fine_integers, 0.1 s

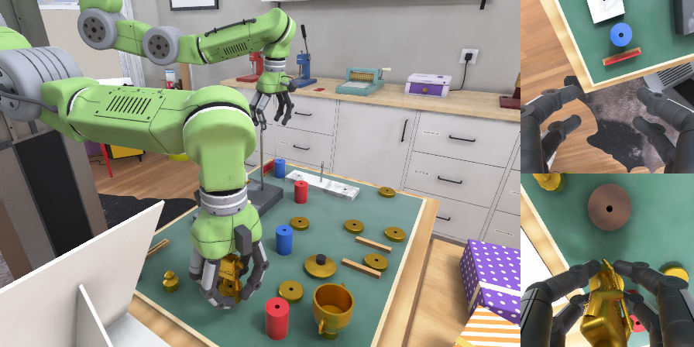R 594 -260 64, 1 0 -100, 62 79 0, 11, tips 19 -14 145, 18 14 145, -18 12 145, -18 -13 145. L 505 288 157, -8 6 -99, -60 -80 0, 59, tips 18 38 146, 18 -38 146, -18 -38 146, -18 38 146. Base. Camera 738 -568 424, -27 85 -45, 96 29 -1
59404,-25979,6353,10203,29638,9,1115,1915,-1364,14514,1842,1351,14461,-1842,1180,14491,-1842,-1348,14482,50501,28835,15699,-29458,9799,1544,5946,1842,3779,14647,1842,-3767,14634,-1842,-3767,14634,-1842,3770,14634,0,0,0

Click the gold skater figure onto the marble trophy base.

59405,-22973,9560,6297,30721,20,0,1804,-66,13915,1842,-647,13613,-1842,-720,13541,-1842,751,13532,50483,28823,15713,-29465,9801,1531,5974,1842,3780,14652,1842,-3844,14604,-1842,-3844,14604,-1842,3844,14604,16,-4,0
